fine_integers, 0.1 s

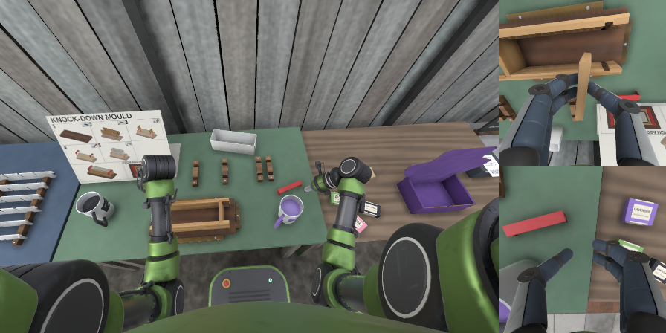R 456 -304 907, 28 -6 -96, 18 -98 11, 28, tips 0 -23 146, 12 22 146, -12 22 146. L 419 281 982, -1 -7 -100, 17 98 -7, 5, tips 0 12 144, 12 -10 147, -12 -11 146. Base. Camera 100 -5 1704, 51 -3 -86, -7 -100 0
45556,-30398,90689,30086,3031,4221,2833,0,-2334,14569,1152,2218,14613,-1151,2201,14620,41920,28144,98154,-2678,-31248,1080,512,0,1181,14397,1151,-1028,14682,-1152,-1054,14632,0,0,0

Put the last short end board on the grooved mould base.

45558,-30410,90685,30084,3029,4213,2874,0,-2327,14573,1151,2227,14607,-1151,2211,14614,38300,32504,97806,-81,-31413,945,0,0,-1708,12616,1151,1664,13186,-1151,1439,13238,-2,-13,-4
